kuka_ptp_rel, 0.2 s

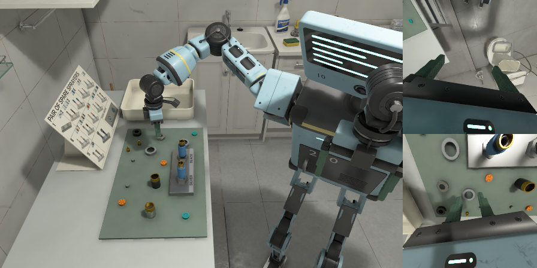R joints 72 125 -70 103 111 -67 24, 211 -670 134, 0 1 -100, 71 70 1, 36. L joints 150 10 -76 76 119 -115 76, 431 23 450, 0 0 -100, 0 100 0, 110. Torso joints 398. Base. Camera 931 -19 912, -65 -40 -64, -52 85 0

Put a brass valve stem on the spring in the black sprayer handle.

R: PTP_REL {A1 -0.10, A2 -5.02, A3 -2.00, A4 -10.40, A5 0.70, A6 -0.23, A7 -6.65}
